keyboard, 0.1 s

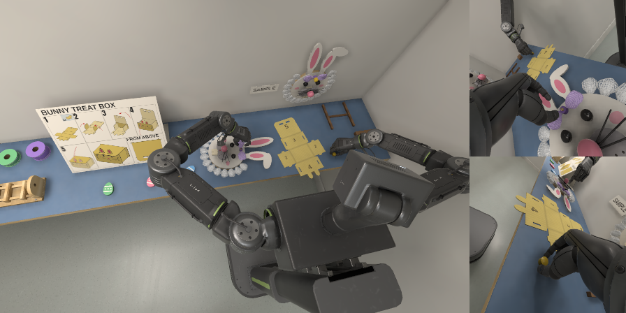R 549 1006 476, 0 100 0, -99 0 17, 7, tips 13 25 105, 13 54 105, 6 36 63, -8 34 55, -18 33 50. L 94 940 477, 2 100 3, -100 1 4, 13, tips 13 -21 104, 13 -57 105, 6 -37 62, -9 -33 55, -18 -33 50. Base. Camera 1019, 6 91 41, 100 -7 0

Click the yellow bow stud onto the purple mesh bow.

R> x5 thumb 0 1 0
